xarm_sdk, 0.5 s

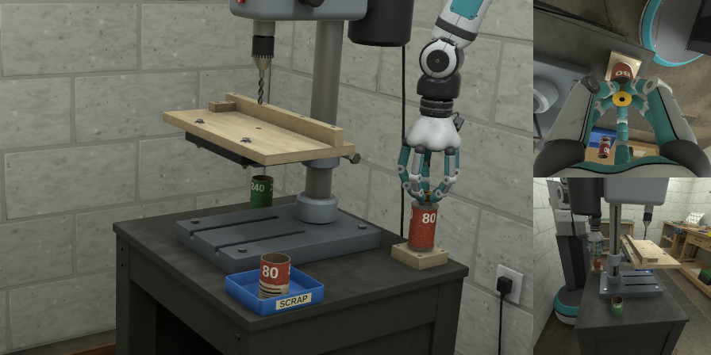R 450 111 136, 0 0 -100, -58 81 0, 24, tips 0 -20 146, 18 -6 145, 12 17 146, -12 16 145, -19 -6 146. Camera -207 1484 575, 58 -77 -28, -79 -61 5
arm.set_servo_cartesian([450.5, 110.5, 136.5, -179.9, 0.2, -144.5])
arm.set_gripper_position(131)
arm.move_thumb(0.0, -19.7, 145.9)
arm.move_index(18.3, -6.2, 145.3)
arm.move_middle(12.3, 16.7, 145.5)
arm.move_ring(-11.8, 16.4, 145.4)
arm.move_little(-19.1, -6.4, 145.7)

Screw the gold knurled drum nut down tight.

arm.set_servo_cartesian([450.5, 110.5, 137.1, -179.8, 0.5, -204.0])
arm.set_gripper_position(51)
arm.move_thumb(0.0, -9.4, 140.6)
arm.move_index(6.3, -2.7, 138.7)
arm.move_middle(3.8, 5.2, 138.0)
arm.move_ring(-4.2, 4.9, 137.9)
arm.move_little(-5.6, -1.4, 138.2)
